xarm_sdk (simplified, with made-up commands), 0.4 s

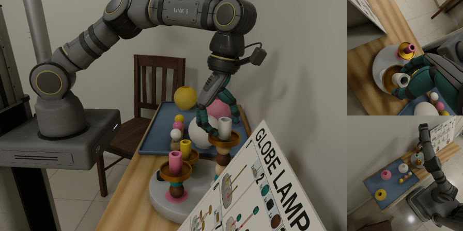R 522 -155 184, 42 10 -90, -88 -21 -43, 37, tips 12 13 104, 19 63 106, 4 63 105. Base. Camera 479 -659 410, -12 92 -38, 99 12 -3
arm.set_servo_cartesian([522.0, -155.0, 184.0, -154.2, 0.0, -76.8])
arm.set_gripper_position(392)
arm.move_thumb(12.4, 13.3, 104.4)
arm.move_index(18.8, 63.3, 105.8)
arm.move_middle(3.6, 62.9, 105.3)
base.move(0.0, 0.0, 0.0)

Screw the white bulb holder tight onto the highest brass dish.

arm.set_servo_cartesian([524.8, -156.0, 184.4, -154.4, -0.3, -23.5])
arm.set_gripper_position(434)
arm.move_thumb(12.5, 11.7, 104.4)
arm.move_index(17.6, 65.8, 105.6)
arm.move_middle(3.6, 65.4, 105.2)
base.move(0.0, -0.1, 0.0)
